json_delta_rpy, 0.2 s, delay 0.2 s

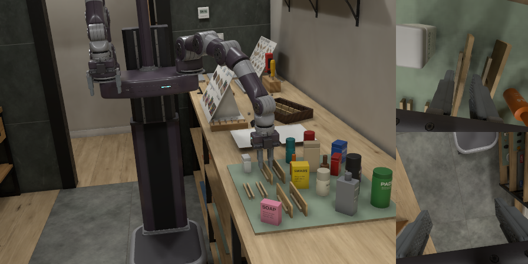R 307 -166 316, 0 0 -100, 0 100 0, 94. L 557 401 50, -1 1 -100, 0 100 1, 26. Base. Camera 1940 48 705, -94 8 -34, 11 99 -7

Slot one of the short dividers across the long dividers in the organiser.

{}
